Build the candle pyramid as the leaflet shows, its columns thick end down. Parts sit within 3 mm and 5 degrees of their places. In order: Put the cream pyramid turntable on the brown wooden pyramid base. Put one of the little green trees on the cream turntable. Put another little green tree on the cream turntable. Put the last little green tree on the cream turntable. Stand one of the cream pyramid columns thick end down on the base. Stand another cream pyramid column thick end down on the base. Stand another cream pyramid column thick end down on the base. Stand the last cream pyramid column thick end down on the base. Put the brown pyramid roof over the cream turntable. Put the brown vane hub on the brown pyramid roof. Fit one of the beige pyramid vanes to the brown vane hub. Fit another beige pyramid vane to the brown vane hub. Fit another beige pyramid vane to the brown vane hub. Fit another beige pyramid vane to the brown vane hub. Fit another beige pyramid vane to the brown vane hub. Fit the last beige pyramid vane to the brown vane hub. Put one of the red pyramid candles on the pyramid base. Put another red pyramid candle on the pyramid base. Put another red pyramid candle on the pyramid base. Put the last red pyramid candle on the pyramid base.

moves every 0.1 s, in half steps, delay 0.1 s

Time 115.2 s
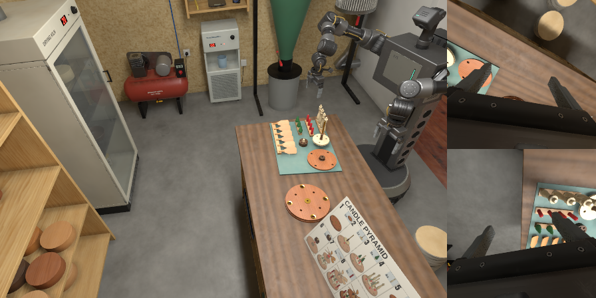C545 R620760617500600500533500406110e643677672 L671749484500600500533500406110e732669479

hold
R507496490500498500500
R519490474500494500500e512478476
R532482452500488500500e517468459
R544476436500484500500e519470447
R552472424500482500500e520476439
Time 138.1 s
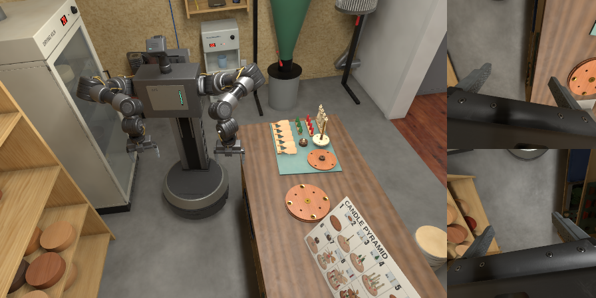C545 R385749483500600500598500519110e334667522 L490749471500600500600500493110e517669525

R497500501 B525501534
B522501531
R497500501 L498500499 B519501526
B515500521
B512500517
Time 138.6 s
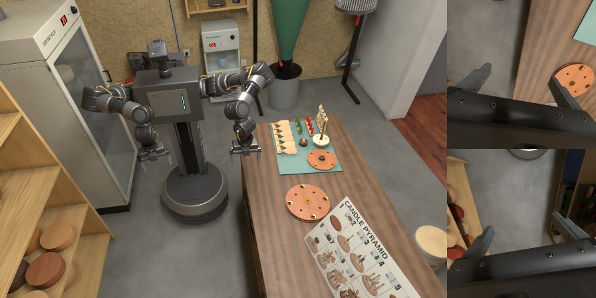C545 R401749469500600500595500531110e346667500 L506749470500600500600500506110e527669527

R497498503 L496498501 B508500513
B505500509
hold
hold
hold
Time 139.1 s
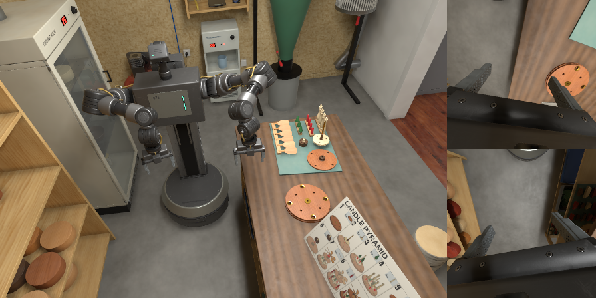C545 R405749466500600500594500533110e350667494 L510749469500600500600500508110e530669527

R500500500
hold
hold
hold
hold
R500498500 L500498500
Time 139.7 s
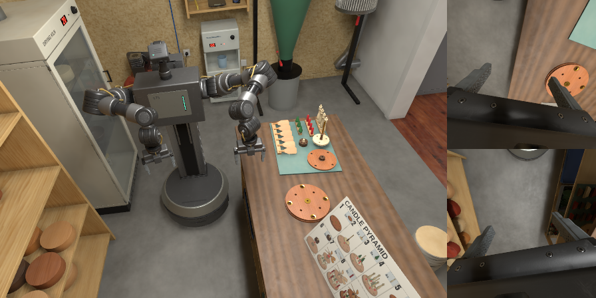C545 R405749466500600500594500534110e350667494 L510749470500600500600500509110e530669528

R500490500e500490500 L500490500e500490500
R500478500e500478500 L500478500e500478500
R499466502e500464500 L499466502e500464500
R499454502e500456500 L499454502e500458500
R499444502e499450502 L499444502e497450501
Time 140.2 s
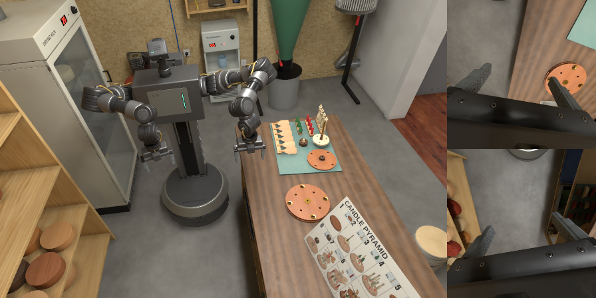C545 R405744466500600500594500534110e350663494 L510744470500600500600500509110e530665528

R500446500e499450502 L500446500e497450501
R500448500e499450502 L500448500e497450501
R500452500e500452500 L500452500e500454500
R500454500e500454500 L500452500e500454500
R500454500e500454500 L500454500e500454500
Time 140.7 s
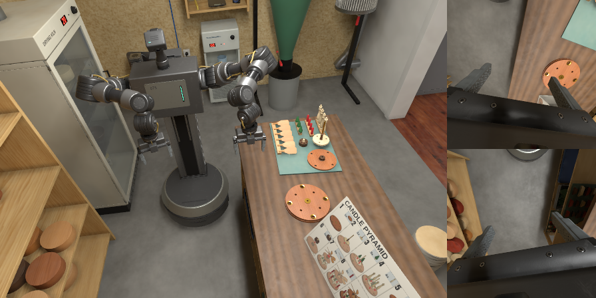C545 R405730467500600500594500534110e350650495 L510731470500600500600500509110e530653528

R500454500e500454500 L500454500e500454500
R500454500e500454500 L500454500e500454500
R500456500e500456500 L499454502e500454500
R500456500e500456500 L499456502e500456500
R498456499e500456500 L498456499e500456500
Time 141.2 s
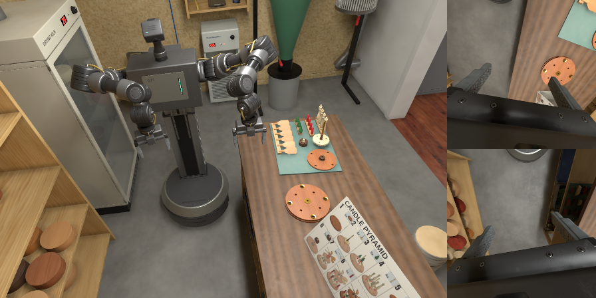C545 R405719466500600500594500534110e350639494 L510719470500600500600500509110e530641528

R497456501e498456499 L500456500e500456500
R499456502e498456499 L500456500e500456500
R500456500e500456500 L499456502e500456500
R500462500e501460498 L500462500e503460499
R500472500e499466496 L500472500e503466497
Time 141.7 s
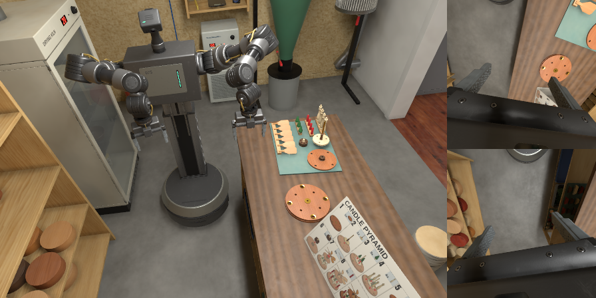C545 R405708466500600500594500534110e350628494 L510708470500600500600500509110e530630528

R500486500 L500486500
hold
hold
hold
hold
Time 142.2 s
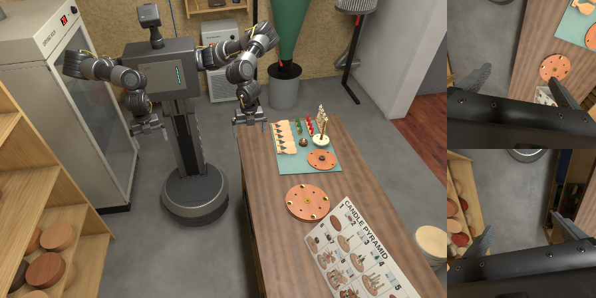C545 R405706466500600500594500534110e350624494 L510706470500600500600500509110e530626528

hold
B503500500
B509500501
B518500501
B527500501
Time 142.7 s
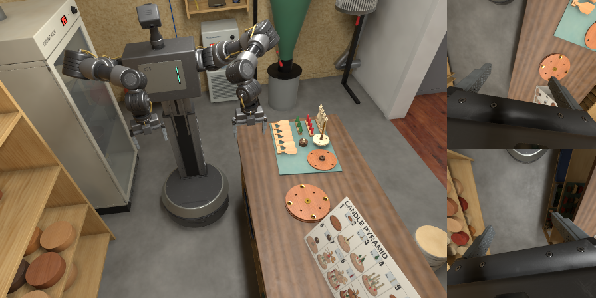C545 R406705465500600500594500534110e351624492 L511705469500600500600500509110e530626527

B535500501
B542500501
B549500502
B555500504
B561500505
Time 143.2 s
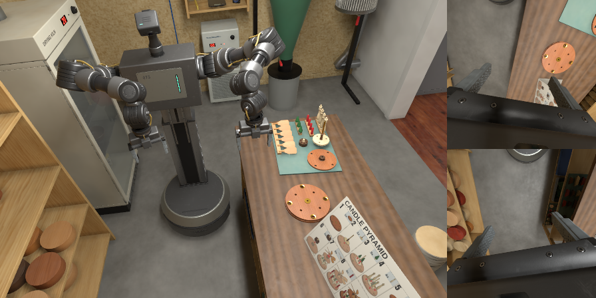C545 R409705443500600500594500535110e353624473 L514706448500600500600500510110e533626509

B565500505
B568500506
B569500507
B571500507
B570500506
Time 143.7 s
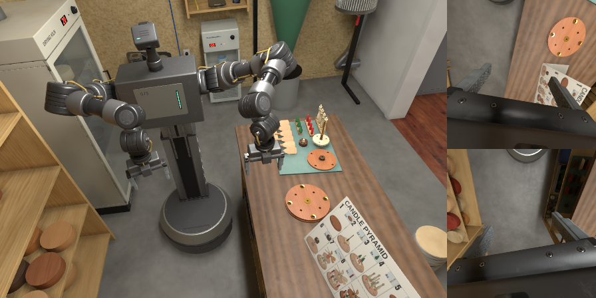C545 R416706408500600500593500537110e359624438 L520706415500600500599500512110e538626477

B568500506
B568500506
B563500506
B558500506
B554500505
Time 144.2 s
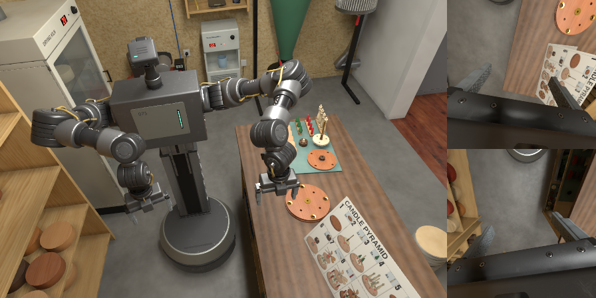C545 R423706373500600500592500539110e366624402 L527706382500600500599500514110e543626445

B548500505
B540500504
B532500503
B525500502
B516500502
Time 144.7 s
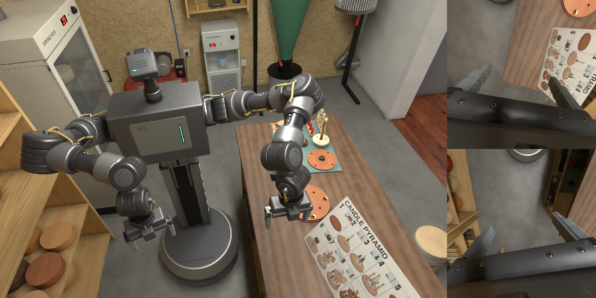C545 R428706352500600500592500540110e370624378 L532706362500600500599500515110e548626423

hold
B501500506
B500500517
B500500531
R506500500 L504502499 B500500544
